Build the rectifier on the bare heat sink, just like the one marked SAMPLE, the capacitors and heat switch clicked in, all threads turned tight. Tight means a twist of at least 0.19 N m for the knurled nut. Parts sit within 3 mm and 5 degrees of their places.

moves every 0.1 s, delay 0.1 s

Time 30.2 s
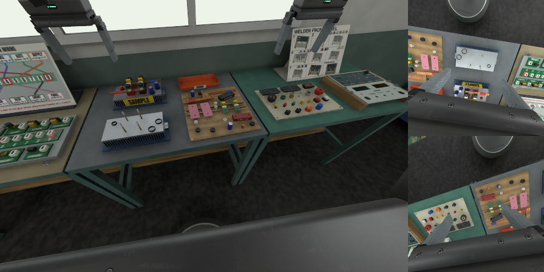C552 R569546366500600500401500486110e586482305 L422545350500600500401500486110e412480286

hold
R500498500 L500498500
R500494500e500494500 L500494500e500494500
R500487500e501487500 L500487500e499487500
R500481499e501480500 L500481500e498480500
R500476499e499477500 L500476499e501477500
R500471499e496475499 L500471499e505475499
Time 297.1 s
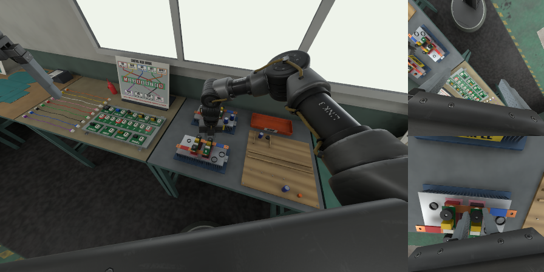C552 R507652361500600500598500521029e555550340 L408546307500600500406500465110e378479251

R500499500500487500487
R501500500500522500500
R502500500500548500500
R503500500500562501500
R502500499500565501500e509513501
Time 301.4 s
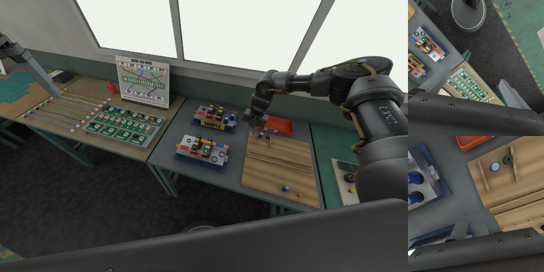C552 R567651374499600500590500457036e600552332 L408546307500600500406500465110e378478251

R553510512500493499500
R553512512501493500500e515503493
R551516511501494500500e511507495
R547521511501494500500e507517496
R536527508500496499500e500526497
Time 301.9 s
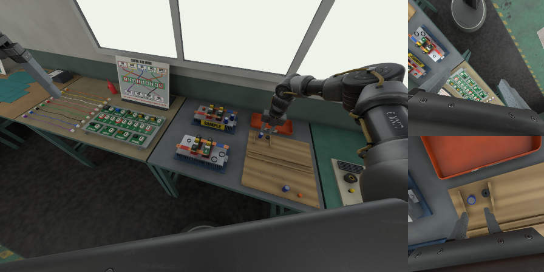C552 R593658380500600500595500468036e607556329 L408546307500600500406500465110e378478251

R522531505500498499500
R509529502500499500500
R502522500
R500512500
R499505500
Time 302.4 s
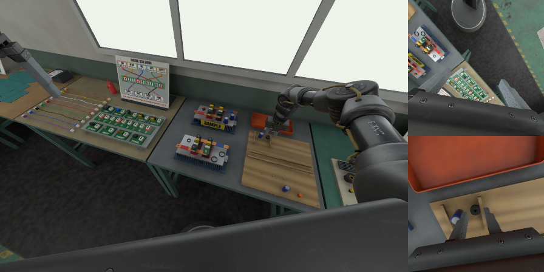C552 R599670381499600500595500470036e604566329 L408546307500600500406500465110e378478251

hold
hold
hold
R500502501
R500505501
R500507500500500499500
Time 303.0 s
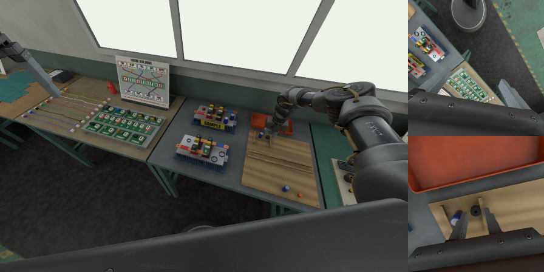C552 R599671381500600500595500470036e603567330 L408546307500600500406500465110e378478251

R500507500
R500505500
R500503500500500500464
hold
hold
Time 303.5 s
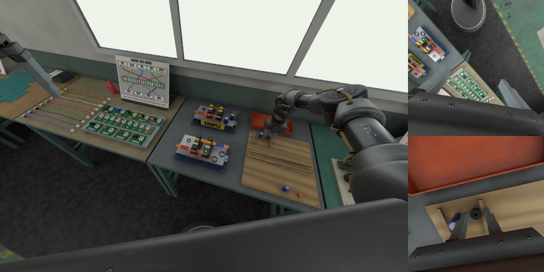C552 R599673382500600500595500470031e602569330 L408546307500600500406500465110e378478251

hold
R500498500
R500493500
R500486499
R497475498500497500500
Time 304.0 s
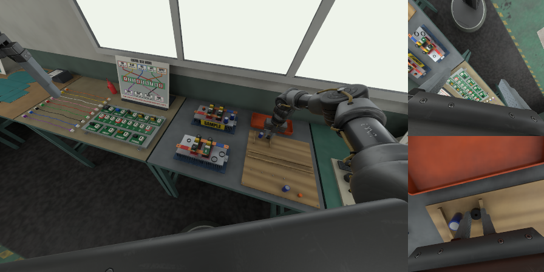C552 R599672382500600500595500470022e603567329 L408546307500600500406500465110e378478251

R492466496500493500500
R477465491500483500500
R463469485500472500500
R451478480500463500500
R447484479499459500500e490478507
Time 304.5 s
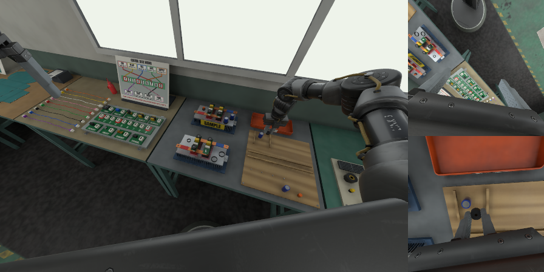C552 R588657377501600501600500498022e607553329 L408546307500600500406500465110e378478251

R445489478499458500500e485485508
R444490478499457500500e483491509
R445491477499457500500
R444490478500457501500
R445491478500458501500
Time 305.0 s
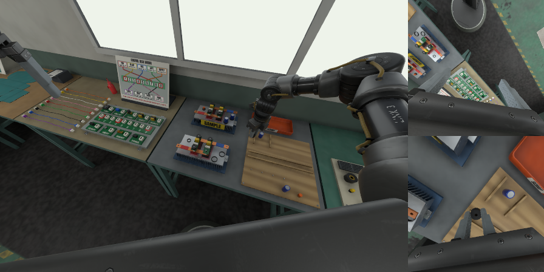C552 R561651366501600500575499566022e598547333 L408546307500600500406500465110e378478251

R444491478500458500500
R445491478499458500500
R444491477499458500500
R445491477499458500500e456486508
R445490477500458500500
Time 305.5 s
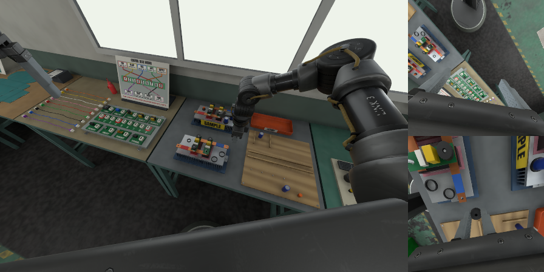C552 R533647355500600500511500599022e578542338 L408546307500600500406500465110e378478251

R446491478500458500500
R446493478500459501500
R452496481500463501500
R461498484500470500500
R474502489500480500500
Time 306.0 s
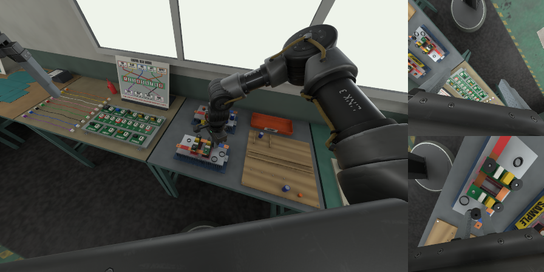C552 R508644345500600500445500584022e556538339 L408546307500600500406500465110e378478251

R485505494500488500500
hold
R498502499
hold
R500500500
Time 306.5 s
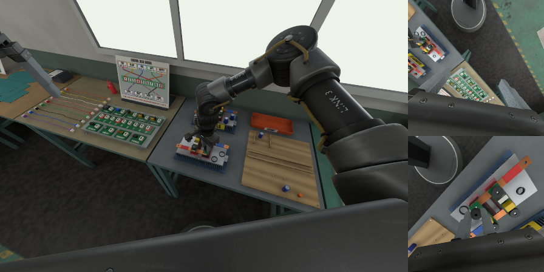C552 R502645342500600500433500574022e551539338 L408546307500600500406500465110e378478251

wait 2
R500500499
R500502499
R500504499
R500505500
R500505500
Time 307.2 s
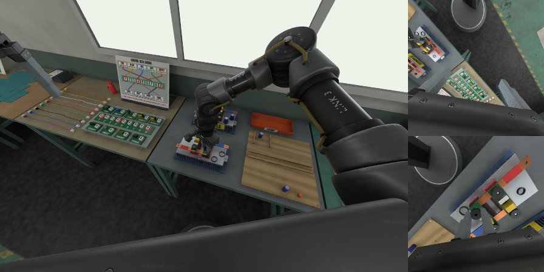C552 R502646342500600500433500575022e551540339 L408546307500600500406500465110e378478251

R501506500
R501507500
R500505500
hold
hold
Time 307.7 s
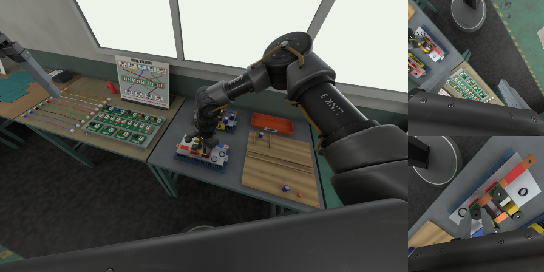C552 R502648343500600500433500575022e551542339 L408546307500600500406500465110e378478251

hold
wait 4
R501500500500525500500
R500501500500550500500
R500501500500563500500
R500501500500564500500
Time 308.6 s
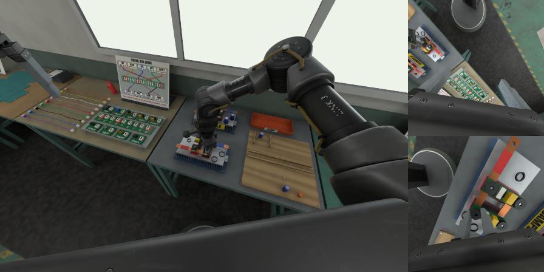C552 R502648343500600500480500598022e553545339 L408546307500600500406500465110e378478251

R500501501500566500500
R501501501500566500500e507515502
R501501501500566500500
R501501501500566500500
R501501501500565501500
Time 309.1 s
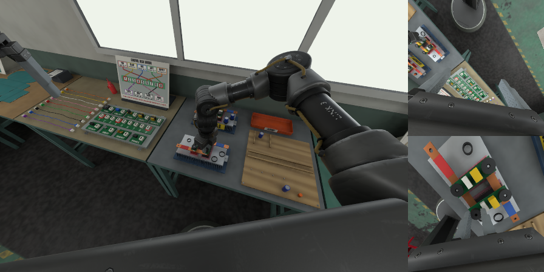C552 R502648343500600500580500560022e556553340 L408545307500600500406500465110e378478251

R501501501500565500500e502507500
R501501500500566500500e500501500
R501501500500565500500e501501500
R502501500500565500500e499499501
R502501500500565500500e501500500
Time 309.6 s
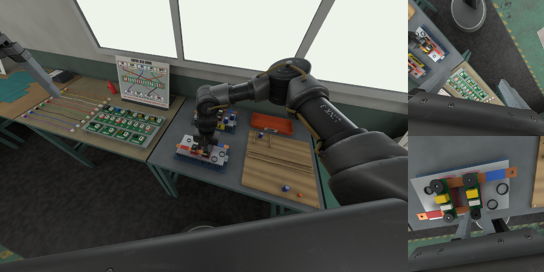C552 R502648343500600500589500454022e557554340 L408545307500600500406500465110e378478251

R502501500500565500500e500498500
R502501500500565500500
R501501500500565500500e499498500
R501501500500566500500
R501501500500565500500e499497500
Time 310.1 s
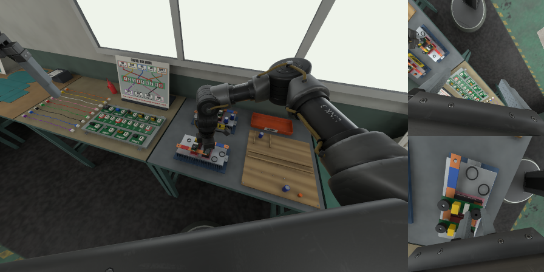C552 R502649343500600500497500400022e557555340 L408546307500600500406500465110e378478251

R501501499500566500500e500501500
R501501499500565500500
R501501499500561500500
R501501500500540500500
R501501500500513500510e500501500
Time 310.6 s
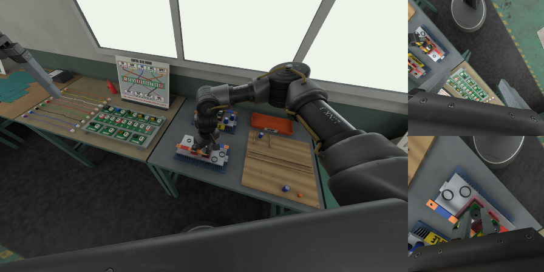C552 R502649342500600500414500449022e558558339 L408546307500600500406500465110e378478251

R501501500500479500508
R502501500500452500500
R502501500500437500500e496486501
R500500501500435500500
R499499501500435500500
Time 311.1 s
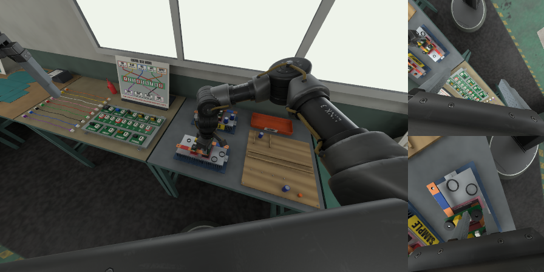C552 R502649343500600500471500404030e556553340 L408546307500600500406500465110e378478251

R499500500500435500500
R500499501500435500500e493485499
R500500501500435500500
R500499501500435500500
R500500500500435500500e491483498
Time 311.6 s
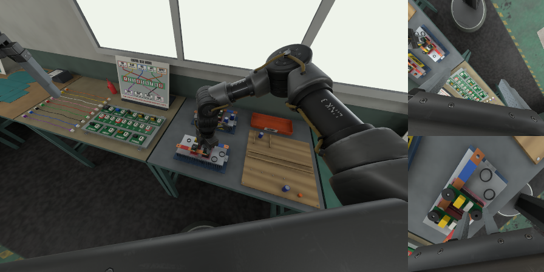C552 R502649343500600500573500432030e553547339 L408546307500600500406500465110e378478251

R499500500501435500500
R499500500500436500500
R499499499500435500500
R500499500500435500500e497493499
R500500499500435500500
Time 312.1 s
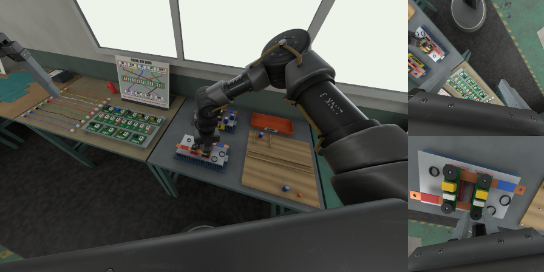C552 R502649343500600500593500537030e549540338 L408545307500600500406500465110e378478251

R500500500500435500500e500499500
R500500500500435500500e500501500
R500500499500435500500e503502501
R500500499500435500500e503502501
R500500499500435500500
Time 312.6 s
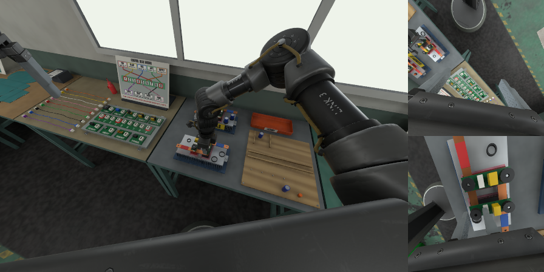C552 R502649343500600500507500600030e549540338 L408546307500600500406500465110e378478251

R500500499500436500500e501500500
R500500499500439500500
R501500499500460500500
R500500500500487500487
R500500500500522500500
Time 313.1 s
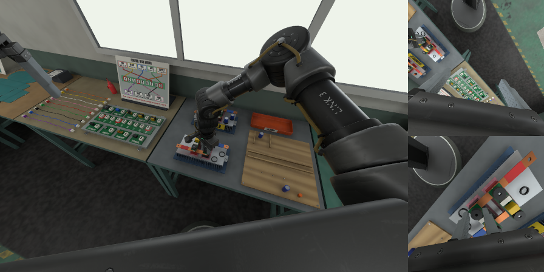C552 R502649342500600500435500576030e548539338 L408546307500600500406500465110e378478251

R499500501500548500500
R500500501500562500500
R500500500500564500500
R500500500500564501500
R500500501500565501500
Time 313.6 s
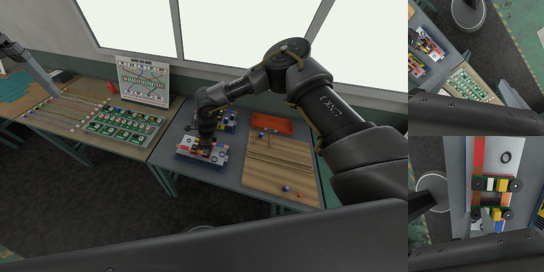C552 R502649343500600500525500597022e553546339 L408546307500600500406500465110e378478251

R501500501500565500500
R501500501500565500500
R501500501500565500500e507513500
R501500501500566500500
R501500501500565500500
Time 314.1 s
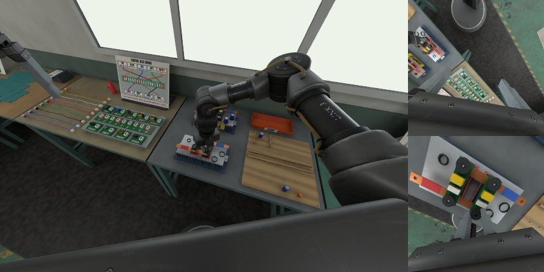C552 R502649343500600500598500519022e556553340 L408545307500600500406500465110e378478251

R501500500500565500500e502504500
R501500500500565500500e501501500
R502500500500565500500e502499500
R502500500500565500500e502499500
R502500500500565500500e501498500
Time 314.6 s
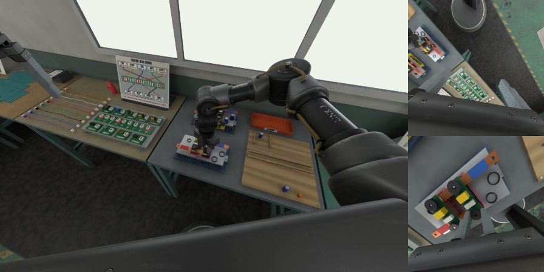C552 R502649343500600500560500420022e557555340 L408546307500600500406500465110e378478251

R502500500500565500500e498498501
R501500500500565500500
R501500500500565499500e498500500
R501500499500565500500e500501500
R501500499500565500500e500500500
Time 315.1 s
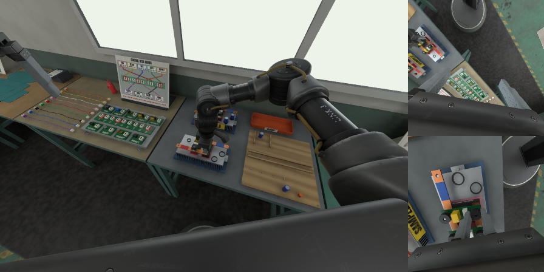C552 R502649343500600500454500411022e557555340 L408545307500600500406500465110e378478251

R501500499500561500500e500499500
R501500499499540500500
R501500500499517500500
hold
R501500500500500500500
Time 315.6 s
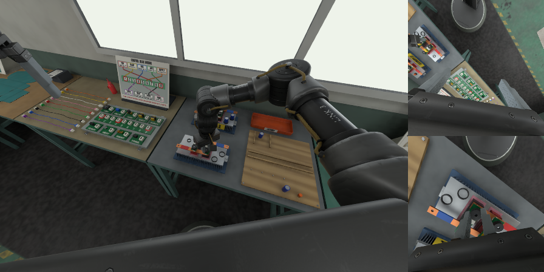C552 R502649343500600500413500451022e557556340 L408546307500600500406500465110e378478251

hold
hold
R501500500500475500510
R502500500500450500507e496486500
R502500500500435500500
R500500500500435500500
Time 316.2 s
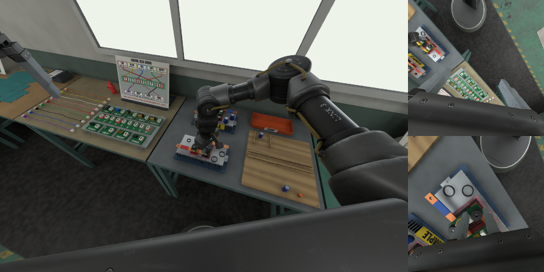C552 R502649343500600500450500413029e556551340 L408545307500600500406500465110e378478251

R499500500500435500500
R500500501500435500500e492484499
R500499501500435500500
R500499500500435500500
R500500500500436500500
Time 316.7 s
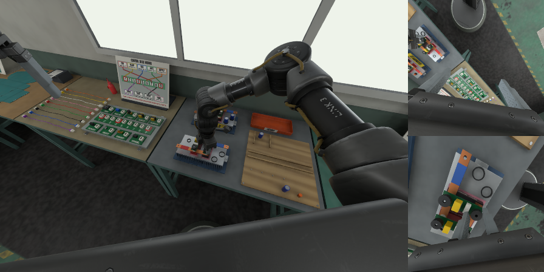C552 R502649343500600500557500418029e552545339 L408546307500600500406500465110e378478251

R499500500500436500500e489483497
R499500500500436500500
R499499500500434500500e497494499
R499499500500435501500
R500500500500435501500e500501500
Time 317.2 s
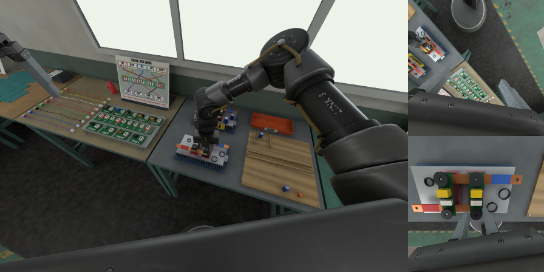C552 R502649343500600500599500514029e549540338 L408546307500600500406500465110e378478251

R500500500500434500500e500499500
R500500499500434500500e500500500
R500500499500435500500e500501500
R500500499500435500500
R500500499500435500500e500500500
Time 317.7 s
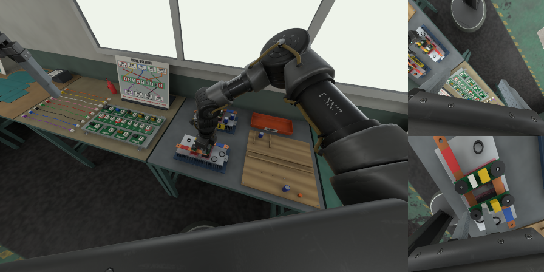C552 R502649343500600500529500596029e549539338 L408545307500600500406500465110e378478251

R500499500500435500500e500500500
R500500499500436500500e503503501
R501500500500439500500
R501500499500460500500
R500500500500487500487
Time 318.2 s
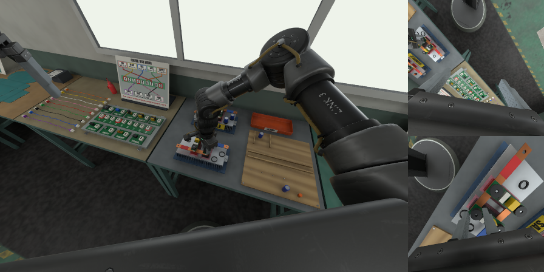C552 R502649342500600500436500576029e548539338 L408546307500600500406500465110e378478251

R499500500500521500500
R500500500500548500500
R500500501500562501500
R501500501500566501500
R501500501500566500500
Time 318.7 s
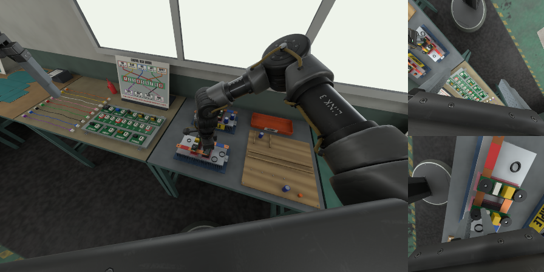C552 R502649342500600500503500600022e552544339 L408546307500600500406500465110e378478251

R501500501500566500500
R501500501500565500500
R501500501500565500500e506512501
R501500500500565500500
R501500500500566500500
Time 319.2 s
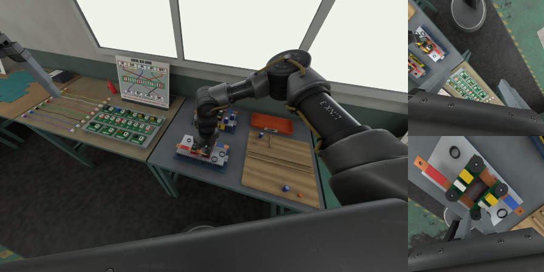C552 R502649343500600500591500541022e555552340 L408546307500600500406500465110e378478251

R501500500500566500500
R501500500500565500500e503509500
R502500500500565500500e502502500
R501500500500565500500e500498500
R501500500500565500500e500498500
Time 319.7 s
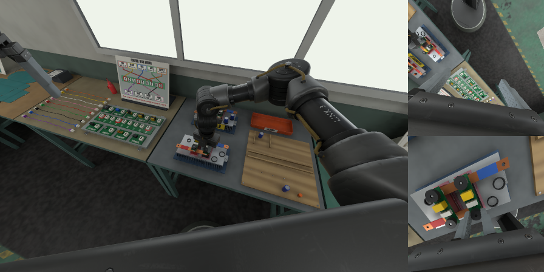C552 R502649343500600500576500435022e557555340 L408545307500600500406500465110e378478251

R501500500500565500500
R501500499500565500500e500499500
R501500499500564500500e500498500
R501500499500565500500e500497500
R501500499500565500500e501501500
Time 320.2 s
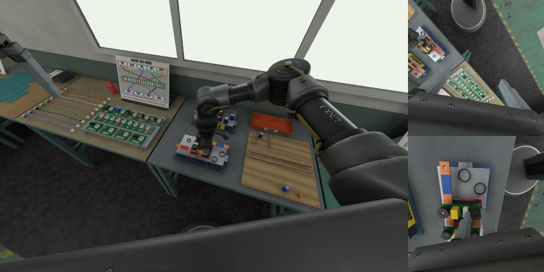C552 R502650343500600500475500403022e557556340 L408546307500600500406500465110e378478251

R501500499500565500500
R501500500500560500500e501506500
R501500500500540500500
R501500500500513500510
R501500500500478500507e499493500
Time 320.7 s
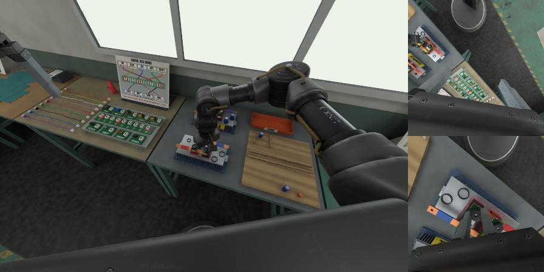C552 R502649343500600500413500450022e558557340 L408545307500600500406500465110e378478251

R501500501500452500500
R500500501500437500500
R500500500500435500500e494484500
R500499500500434500500
R500499500500435500500
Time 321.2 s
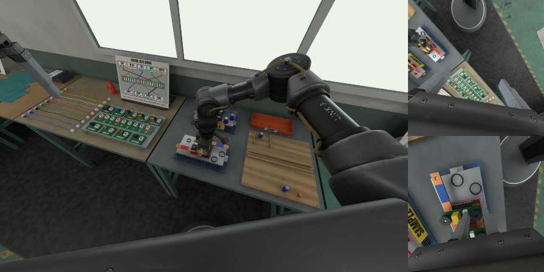C552 R502649343500600500493500400029e555550340 L408546307500600500406500465110e378478251

R500500500500436500500
R500500501500436500500e490484498
R500500500500435500500
R499499500500435500500
R499499500500435500500
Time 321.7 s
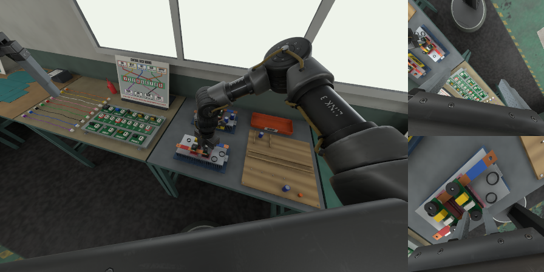C552 R502649343500600500587500450029e551543339 L408545307500600500406500465110e378478251

R499500500500435500500
R500500500500436500500e496493499
R500500500500436500500
R500500500500435500500e500498500
R500500500500435500500e500500500
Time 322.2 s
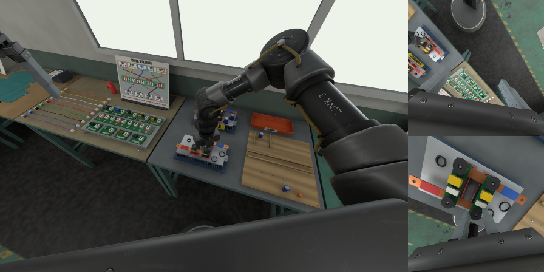C552 R502650343500600500583500556029e548540338 L408546307500600500406500465110e378478251

R500500499500435500500e500500500
R500500499500435500500e503502501
R500500499500434500500
R500500499500435500500e501500500
R500500499500436500500e501499500
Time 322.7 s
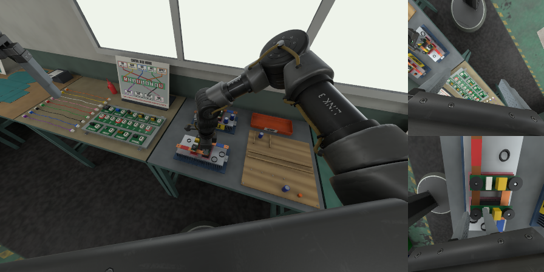C552 R502650343500600500485500599029e548540338 L408546307500600500406500465110e378478251

R500500499500439500500e504503501
R500499500500460500500
R500500499500483500500
R500500500
hold
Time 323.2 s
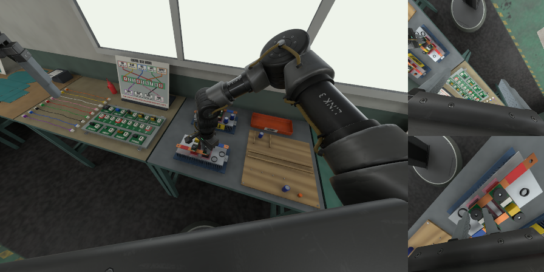C552 R502650342500600500433500574029e549540338 L408546307500600500406500465110e378478251

hold
R500500500500525500488
R500500500500550500500
R500500501500563500500
R501500501500565500500
R501500501500565501500
